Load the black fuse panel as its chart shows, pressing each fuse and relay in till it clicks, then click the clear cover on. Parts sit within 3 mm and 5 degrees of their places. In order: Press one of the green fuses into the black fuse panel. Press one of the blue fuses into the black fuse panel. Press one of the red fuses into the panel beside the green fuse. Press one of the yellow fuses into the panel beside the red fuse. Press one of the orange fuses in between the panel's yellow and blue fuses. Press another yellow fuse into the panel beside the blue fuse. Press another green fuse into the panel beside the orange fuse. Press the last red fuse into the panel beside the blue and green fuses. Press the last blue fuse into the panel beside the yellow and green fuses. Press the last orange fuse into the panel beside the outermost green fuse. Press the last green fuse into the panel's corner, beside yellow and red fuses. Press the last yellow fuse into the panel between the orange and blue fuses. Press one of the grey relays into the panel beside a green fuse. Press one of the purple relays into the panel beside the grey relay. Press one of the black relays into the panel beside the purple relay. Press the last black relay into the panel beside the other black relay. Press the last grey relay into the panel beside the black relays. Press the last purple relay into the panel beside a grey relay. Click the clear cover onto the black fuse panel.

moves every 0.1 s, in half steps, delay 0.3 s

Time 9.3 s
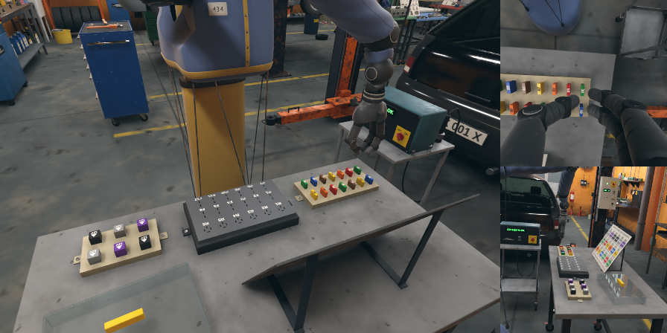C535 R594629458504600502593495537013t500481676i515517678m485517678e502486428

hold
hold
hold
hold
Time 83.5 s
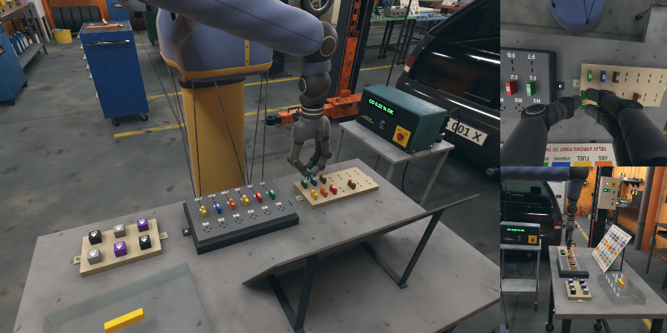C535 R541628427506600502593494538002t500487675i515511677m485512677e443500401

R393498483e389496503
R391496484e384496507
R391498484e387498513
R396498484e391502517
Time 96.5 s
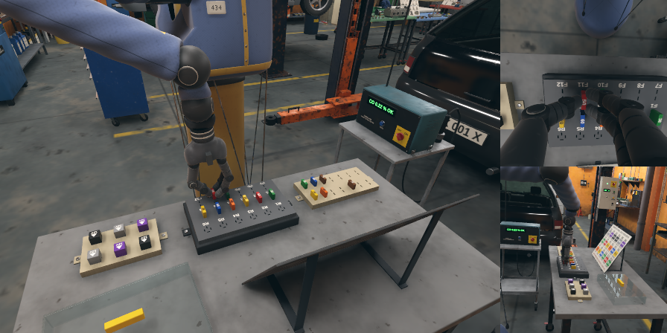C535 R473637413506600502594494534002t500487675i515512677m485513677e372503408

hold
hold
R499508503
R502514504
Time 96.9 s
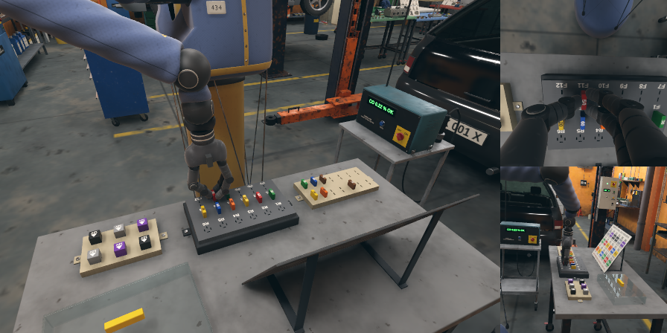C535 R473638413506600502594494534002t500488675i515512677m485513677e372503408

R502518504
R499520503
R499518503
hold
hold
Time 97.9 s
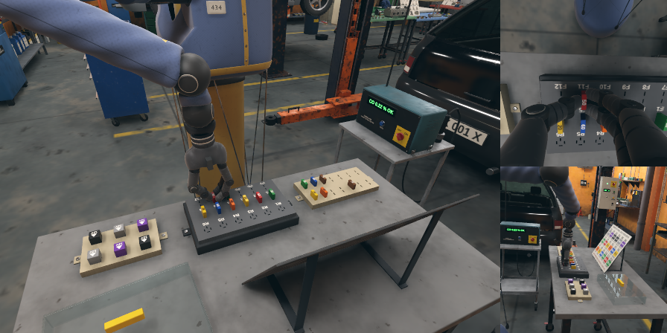C535 R473640413506600502594493534003t500487675i515512677m485513677e372505408

R500490504
R502480504
R503472503m500499500
R516462506t500499500m500500501e508476498
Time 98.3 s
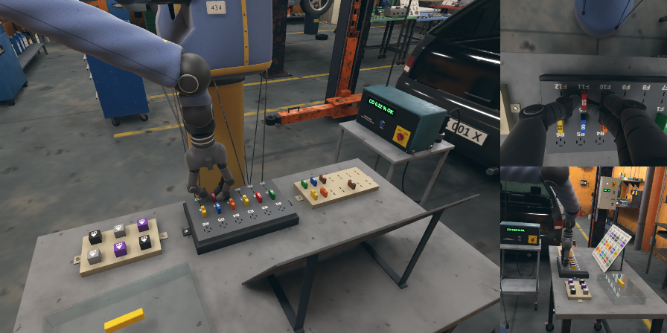C535 R473640413506600502594494534009t500484675i515515677m485516678e372505408

R533458514t500498501
R564468523i500501501m500501500
R588484534
R600494535501498502500e601498471
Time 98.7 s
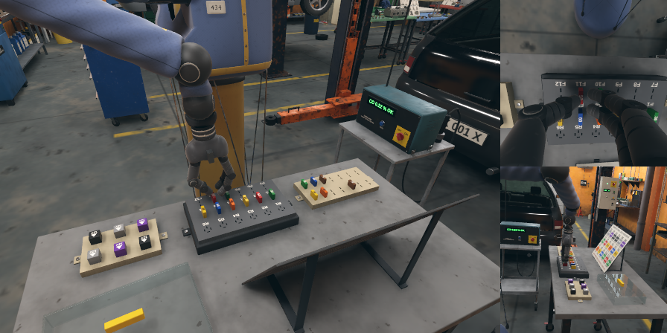C535 R475634413506600502594493534011t500483675i515516677m485517678e372502408

R600498535e605502476
R598496536e599506481
R599496538e596508484
R598496536499498498500e603506490
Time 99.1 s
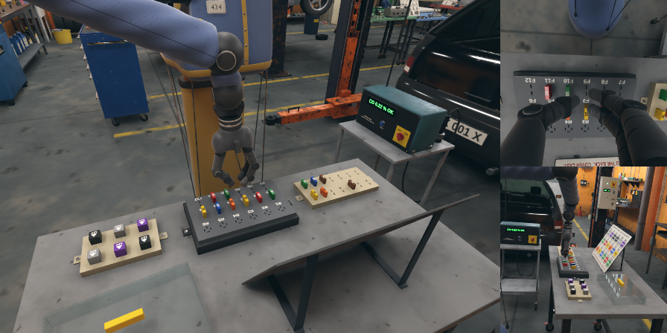C535 R492631419505600503594494535013t500482676i515517678m485517678e390500403

R598498536
R598498536
R598500536500498500500e599512500
R601498537e604506505
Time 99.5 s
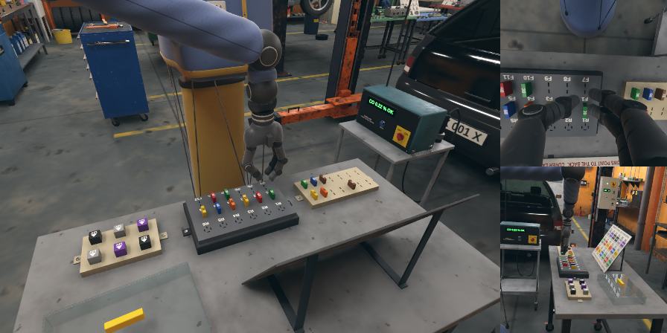C535 R513631427505600502593494535013t500482676i515517678m485517678e413500400

R598496536e596508508
R593500534e592514513
R582506530497498499500e584516514
R566516524e568520513
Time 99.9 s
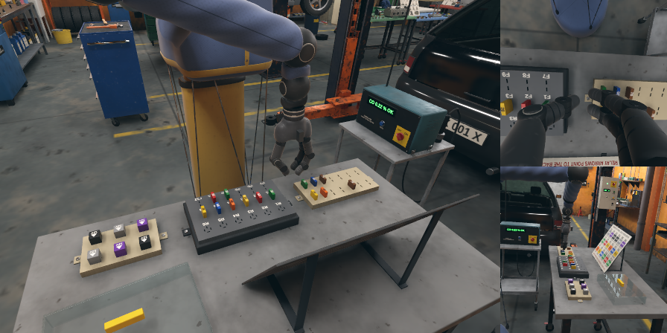C535 R535631434505600503593495536013t500482676i515517678m485517678e435501400

R550522519
R528526513
R512520508
R504514505
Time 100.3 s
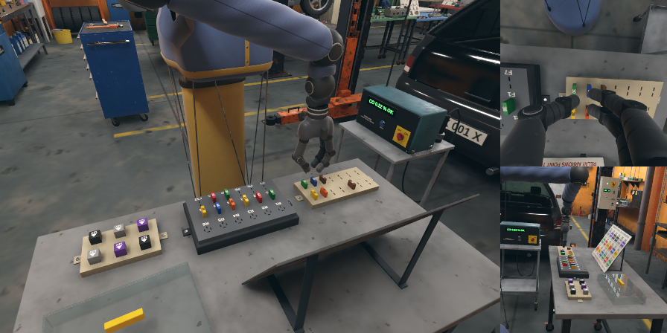C535 R551634440504600502593495537013t500482676i515517678m485517678e454504403

R502508504
R501504502500500500500
hold
hold
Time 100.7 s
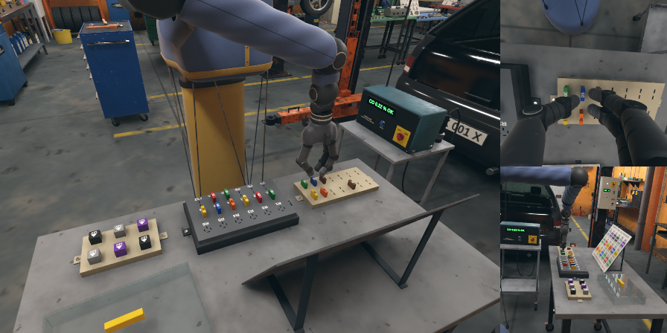C535 R553638441505600502593495537013t500482676i515517678m485517678e458508404

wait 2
R502506504
R502516504
R501524502
R501526502
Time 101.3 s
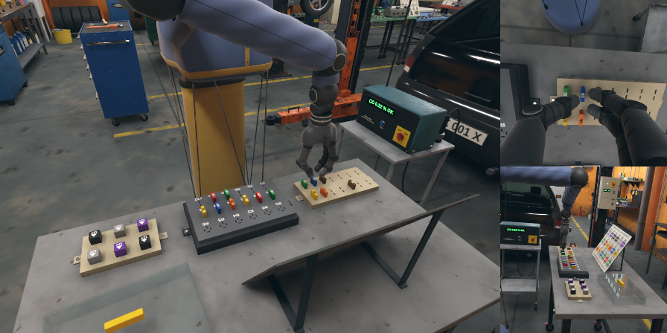C535 R553639441505600502593495537013t500482676i515517678m485517678e458508404

R499522503
R499516503t500504500i500495500m500496500
R501510502i500494500
R502504504t500504500i500494499m500495500
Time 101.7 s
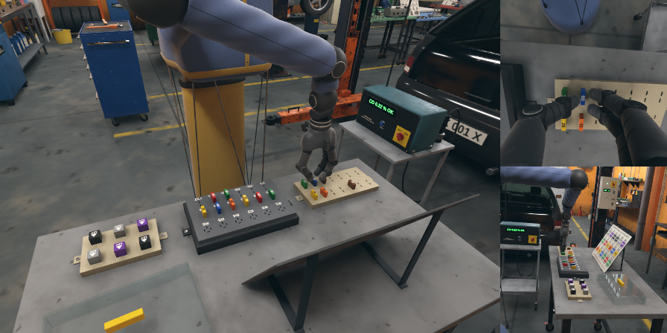C535 R553643441505600502593495537013t500482676i515517678m485517678e459512404

Rt500499500i500497499m500495500
Rt500505498i500495498m500496498
R501500502t500517493i500487495m500489495
Rt500527486i500480491m500483491
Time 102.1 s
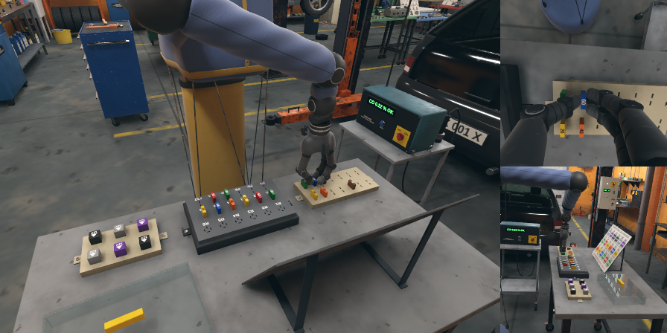C535 R553646441505600502593495537006t500485677i515513679m485514678e459514404

Rt500528484i500478489m500480490
Rt500527485m500479490
R501492502
R501486502e500488500
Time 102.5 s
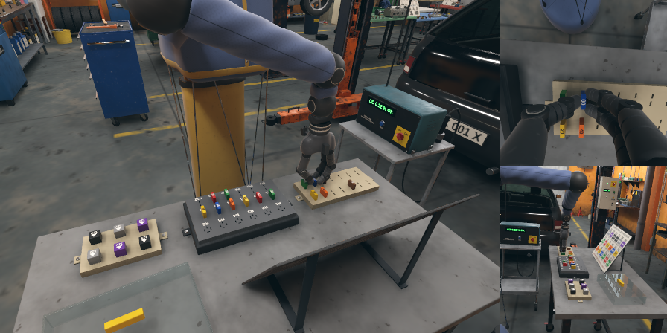C535 R553646441505600502593495537003t500487676i515511678m485512677e459514404

R501470502
R502452504
R487438500
R464426493
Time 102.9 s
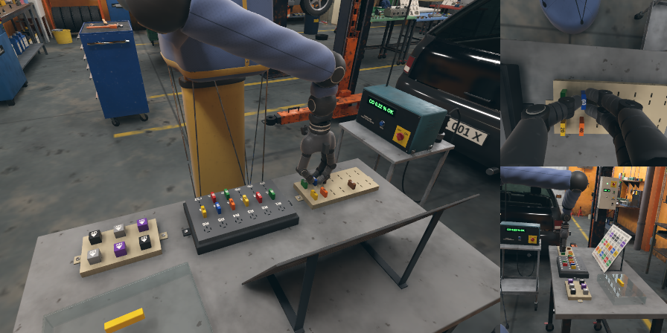C535 R553645441505600502593495537002t500487675i515511678m485512677e459513404

R441434483e431452488
R420460475e412466486
R408482472e398484485
R402492470e397492488
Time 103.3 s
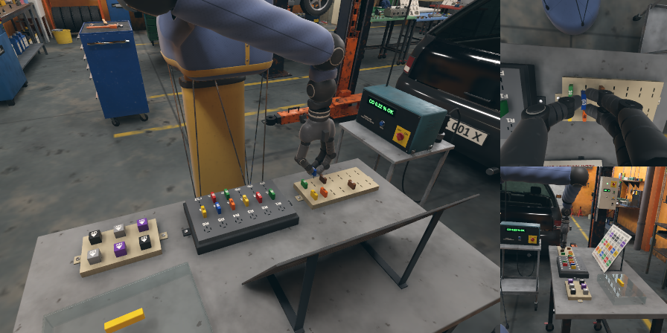C535 R550633440505600501593495537002t500487675i515511678m485512677e453505403

R405498471e395496491
R405498471500500500500e393496497
R403500472e393498501
R405496471e397496506
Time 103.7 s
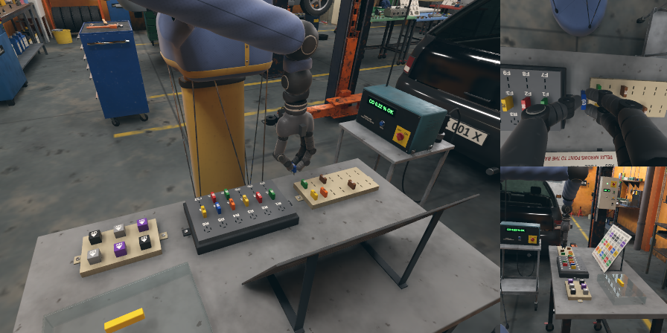C535 R531628433505600502593494537002t500487675i515511678m485512677e433499400

R408498472e399500509
R413500474e407502512
R426506479e417506512
R444514484e436512510
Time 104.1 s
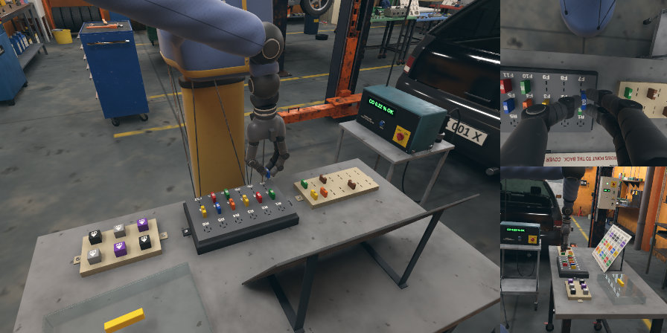C535 R510628426506600502593494537002t500487675i515511678m485512677e411498400

R467522491e465514505
R488524497
R499518503
R502510504
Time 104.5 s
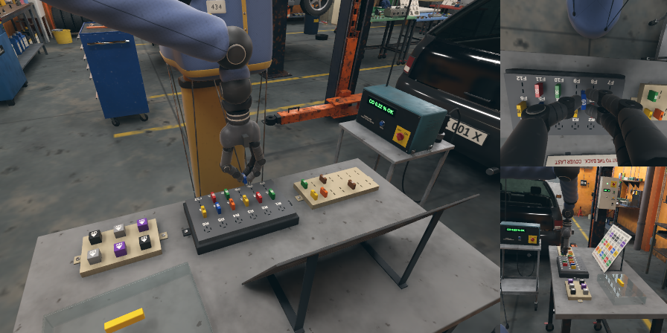C535 R494630421506600502593493537002t500487675i515511678m485512677e393499402

R501504502
hold
hold
R502498504
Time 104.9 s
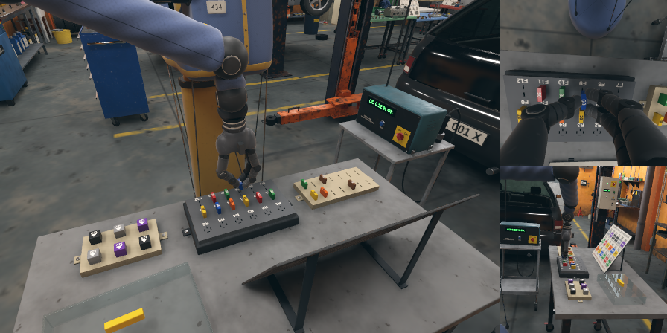C535 R492634420506600502593494537002t500487675i515511678m485512677e393501402

hold
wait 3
R501502502502506499500
R501508502502510499500
R499510503
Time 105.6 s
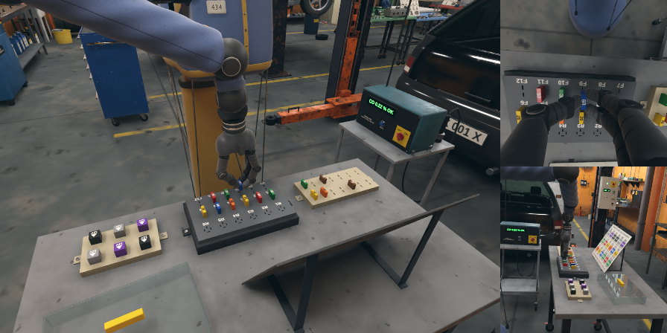C535 R492634420506600502593494537002t500487675i515511678m485512677e393502402

R502508504
R502508504
R502510504
hold
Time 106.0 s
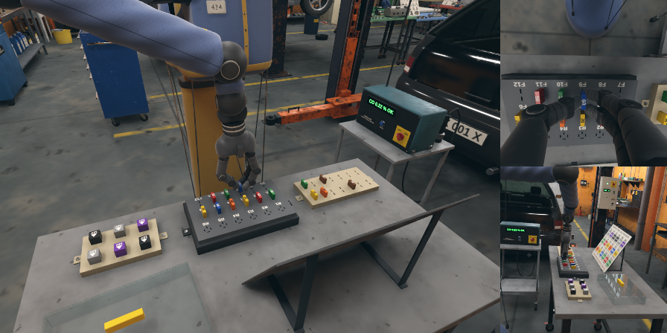C535 R492636420506600503594493533002t500487675i515511678m485512677e392503402

hold
hold
R501508502
R501516502
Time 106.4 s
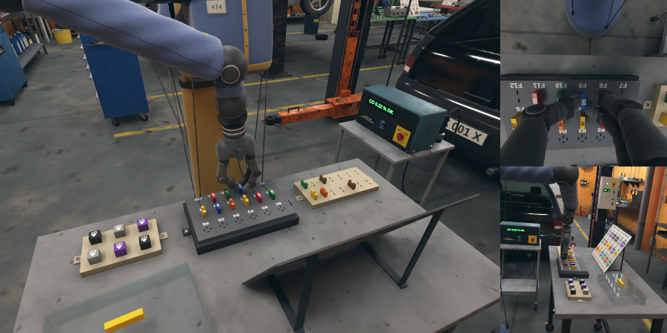C535 R492638420506600502594493533002t500487675i515511678m485512677e392505402

R500518504
R500520504
hold
hold
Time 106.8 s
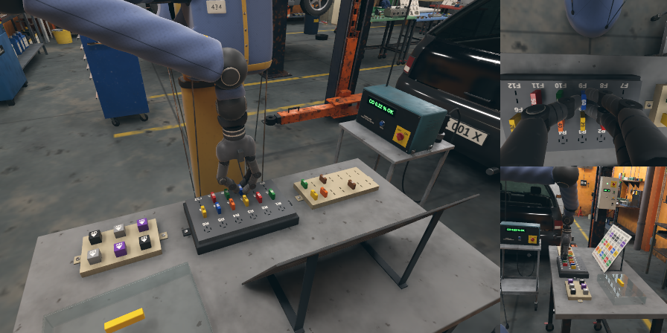C535 R492639420506600502594493533002t500487675i515511677m485512677e393506402

R500504504t500520490i500483493m500484493
R500500504t500507497i500494498m500494498
R500498504t500499500i500501500m500501500
Rt500498500i500502500m500502500
R500496504t500497500i500503500m500503500
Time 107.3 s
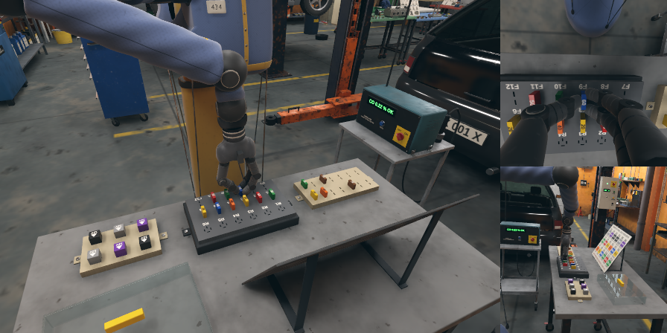C535 R492640420506600502594493533002t500487675i515511678m485513677e393507402

R500492504i500503500m500503500e498492501
R501480502t500498500
R503470503t500501500m500500501
R518460505t500500501i500501500
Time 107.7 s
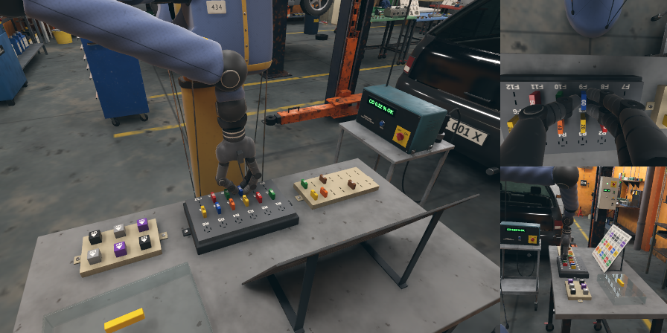C535 R492640420506600503594493533009t500484676i515514678m485516678e392507402

R540458506t500499501i500501500m500499500
R572468509m500501500e566484490
R597486510501498502500m500501500e597494486
R609494511t500499500e604502487
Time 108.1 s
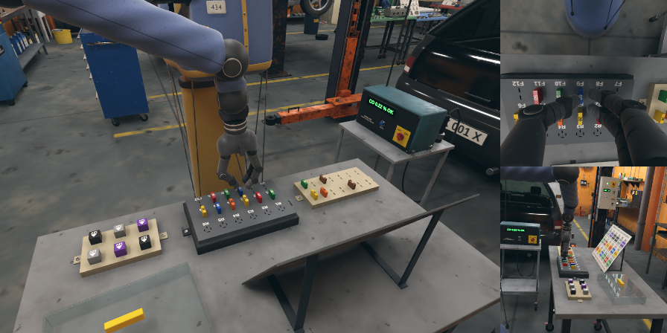C535 R494634421506600502594493533011t500483676i515516678m485516678e393503402

R611496512500498500500e607506493
R608498514498498501500e604508496
R610498513497496499500e604510501
R611496512e606510506
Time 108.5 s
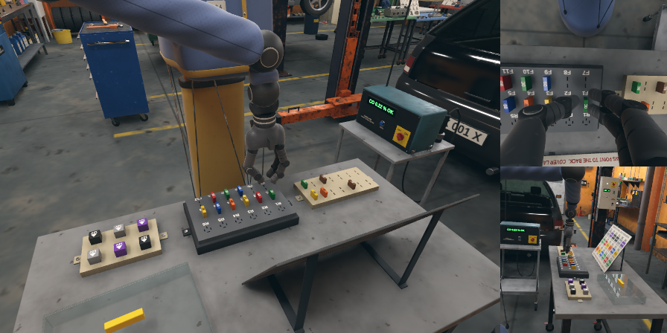C535 R515631422505600503594494534013t500482676i515517678m485517678e412500400

R609498511e599510509
R602502510498498501500e594510512
R591508511e585514513
R575514509499498498500
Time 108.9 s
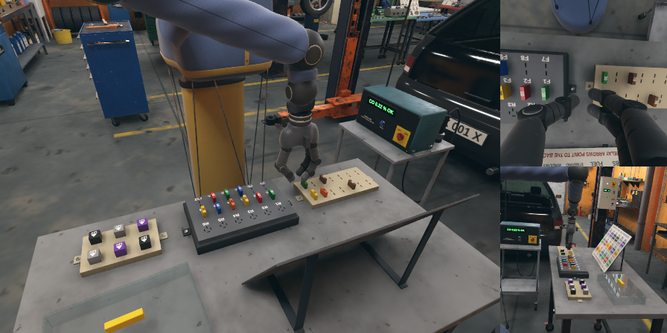C535 R538631425505600502593495536013t500481676i515517678m485517678e436501400

R554524508499498498500
R529528506
R513524505
R503516503
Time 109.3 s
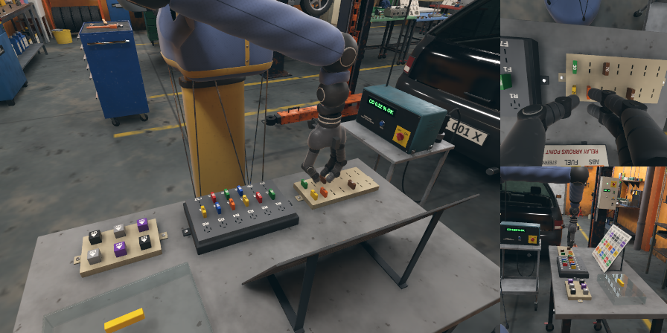C535 R556634426504600502593495537013t500481676i515517678m485517678e455504403

R501508502
R501502502
R502500504
hold
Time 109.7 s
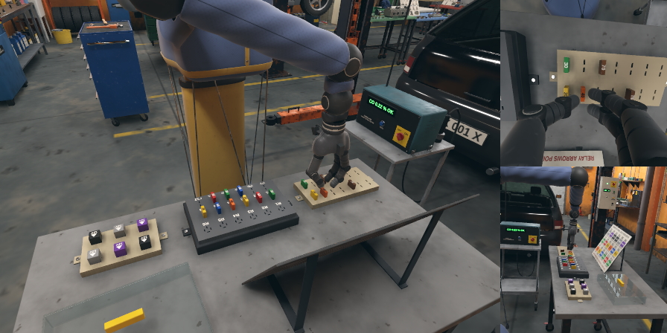C535 R559639427505600502593495537013t500481676i515517678m485517678e459508404

hold
hold
R501506502
R502516504
R500522504
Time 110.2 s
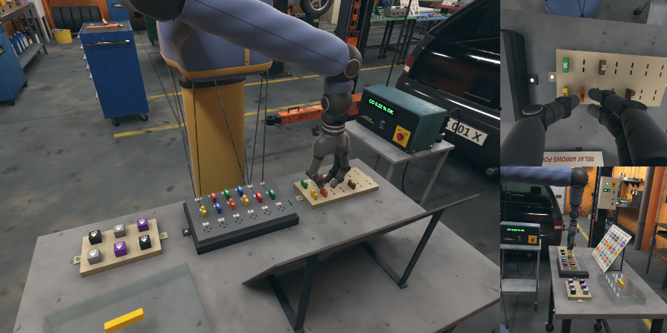C535 R559639427505600502593495537013t500481676i515517678m485517678e459509404

R500524504
R502520504
R502516504t500504500i500496500m500495500e509510500
R501508502t500505500i500495500
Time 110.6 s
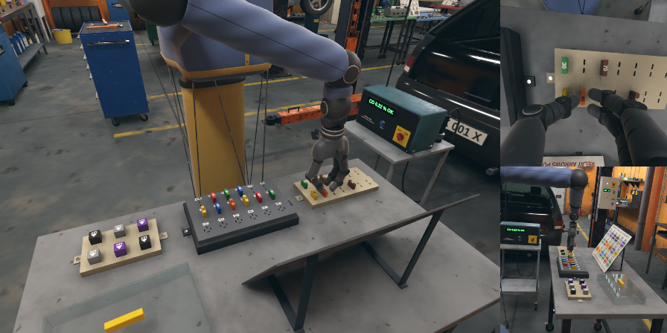C535 R559643427505600502593495537013t500481676i515517678m485517678e459511404

R501504502m500494500
Rt500499500i500495500m500494500
Rt500510496i500493497m500492497
Rt500521490i500485493m500485492
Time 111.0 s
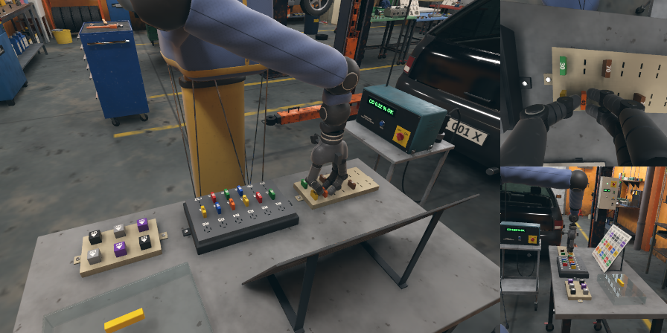C535 R559646427505600502593495537006t500485677i515514678m485514679e460513405

Rt500530484i500480490m500480489
R502496504t500528485i500479490
R502488504m500479490
R501478502i500478489
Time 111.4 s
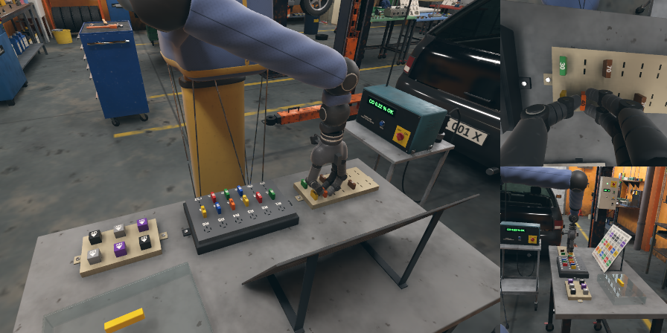C535 R559646427505600502593495537003t500486676i515512678m485511678e460513405

R501458502
R495440503
R469426504e464452493
R440426504e437450487
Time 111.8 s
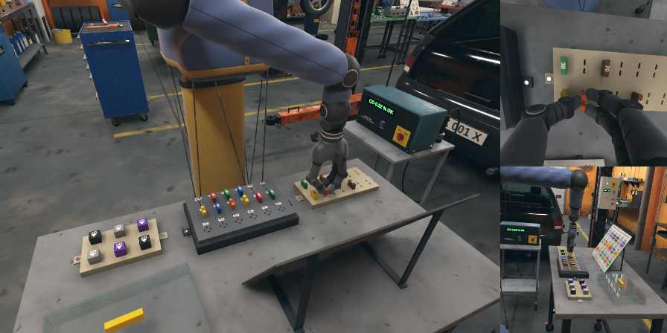C535 R559643427505600502593495537002t500487676i515512678m485511678e460512404

R412448505e414464485
R397476506e400482484
R391494506e399496487
R392494506e394496490
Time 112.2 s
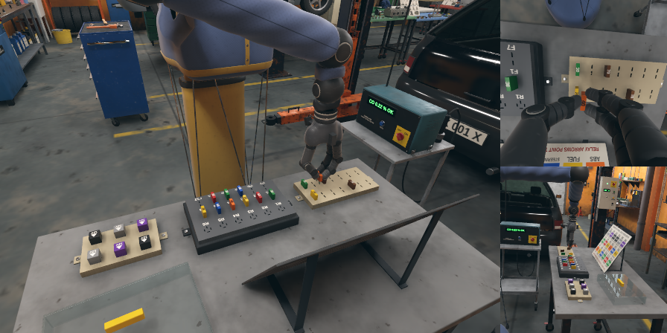C535 R550629427506600501593494537002t500487676i515512678m485511678e452502403

R398500508e396500493
R405504509503500501500e407502499
R424510507
R444518504500500500500
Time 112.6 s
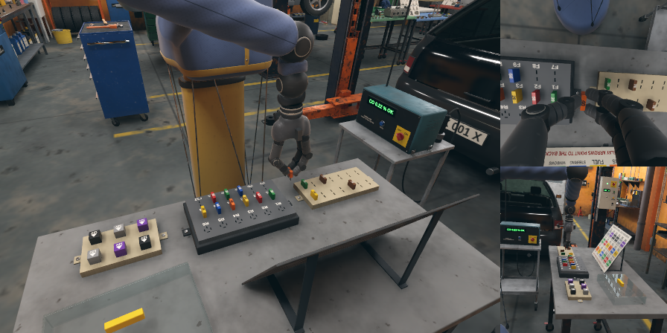C535 R527628428506600502593494537002t500487676i515512678m485511678e430499400

R470524503
R490524502
R502518504
R503508503
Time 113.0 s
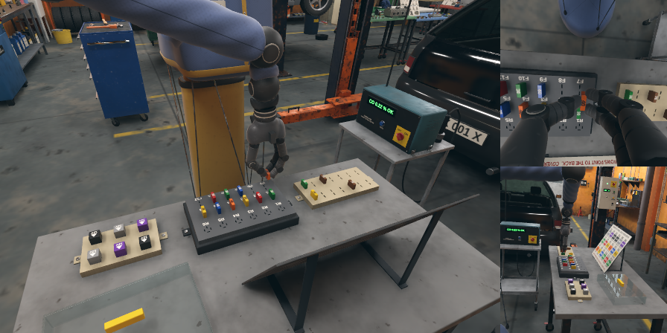C535 R512631428507600502593493537002t500487676i515512678m485511678e414500400

R501502502
hold
hold
hold
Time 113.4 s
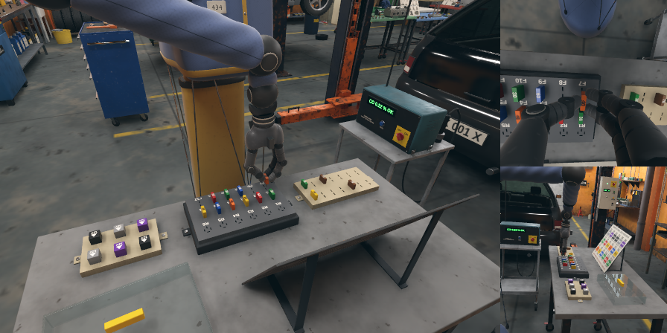C535 R512634428506600502593494537002t500487676i515512678m485511678e413503399

hold
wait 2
R500504504501498502500
R501510506501494502500
R500510504
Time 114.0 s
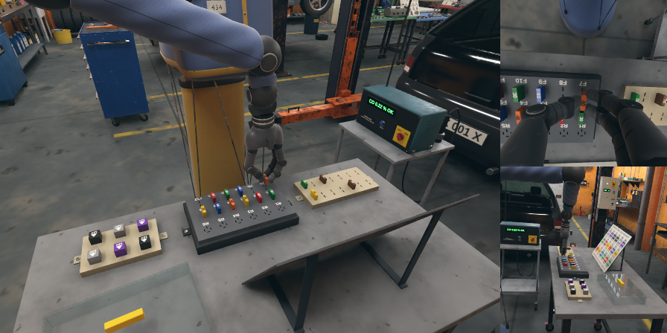C535 R512634428506600502593494537002t500487676i515512678m485511678e413503399

R502508504
R502508504
R502510504
R501506502
